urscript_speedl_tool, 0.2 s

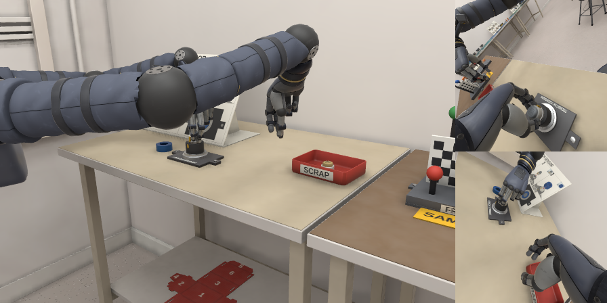R 108 233 895, 0 100 0, -13 0 99, 34, tips 15 22 124, 24 71 125, 6 71 125, -10 40 66, -22 39 60. L -101 287 1075, 0 100 0, -35 0 94, 24, tips 16 -27 124, 24 -66 126, 6 -66 125, -10 -43 56, -22 -41 51. Base. Camera 1209, -1 30 95, 100 3 0

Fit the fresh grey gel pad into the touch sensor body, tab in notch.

speedl(in_tool([0.000, 0.000, 0.000, 0.00, 0.00, 0.00]), a=5) # right
rq_move(163) # right
set_thumb([0.000, 0.000, 0.000]) # right
set_index([0.000, 0.000, 0.000]) # right
set_middle([0.000, 0.000, 0.000]) # right
set_ring([0.000, 0.000, 0.000]) # right
set_little([0.000, 0.000, 0.000]) # right
speedl(in_tool([-0.002, -0.001, 0.013, 0.00, 0.00, 0.00]), a=5) # left
rq_move(231) # left
set_thumb([0.000, 0.000, 0.000]) # left
set_index([0.000, 0.000, 0.000]) # left
set_middle([0.000, 0.000, 0.000]) # left
set_ring([0.000, 0.000, 0.000]) # left
set_little([0.000, 0.000, 0.000]) # left
set_base([0.000, 0.000, 0.00])
